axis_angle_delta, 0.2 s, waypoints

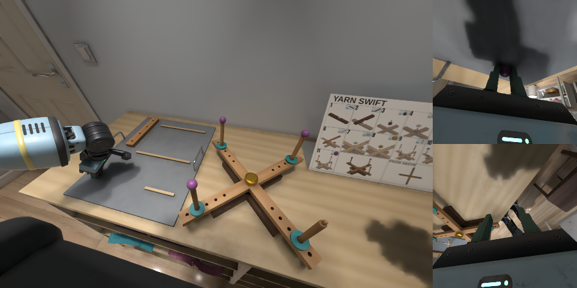R 392 -394 230, -16 18 -97, -73 -68 0, 56. L 414 549 25, -12 49 -86, -97 -24 0, 23. Base. Head 14 43. Camera 197 19 489, 71 17 -68, 24 -97 0

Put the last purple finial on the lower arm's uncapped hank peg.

right position: 0.1 0.1 0.0; rotation: 0.04 0.15 0.99 0.3
left position: 0.0 -0.2 0.6; rotation: -0.10 -0.88 0.46 0.7; gripper: 0.0
base: 0.0 0.0 0.0
head: -0.2 -0.1
